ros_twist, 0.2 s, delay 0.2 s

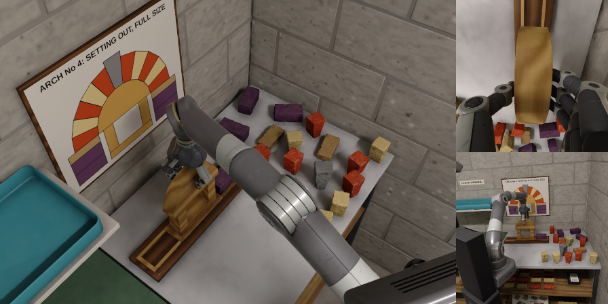R 703 255 234, 1 2 -100, 87 48 2, 46, tips 0 -36 176, 30 34 178, 0 34 178, -30 34 178. Base. Camera -118 476 1376, 59 -25 -77, -40 -92 -1

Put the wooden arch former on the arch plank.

twist: {linear: {x: 0.000, y: 0.000, z: 0.000}, angular: {x: 0.00, y: 0.00, z: 0.00}}
gripper: {position: 0.063}
thumb: {thumb_x: 0.000, thumb_y: -0.026, thumb_z: 0.000}
index: {index_x: 0.000, index_y: 0.029, index_z: 0.000}
middle: {middle_x: 0.000, middle_y: 0.027, middle_z: 0.000}
ring: {ring_x: 0.000, ring_y: 0.027, ring_z: 0.000}
cmd_vel: {linear: {x: 0.000, y: 0.000}, angular: {z: 0.00}}
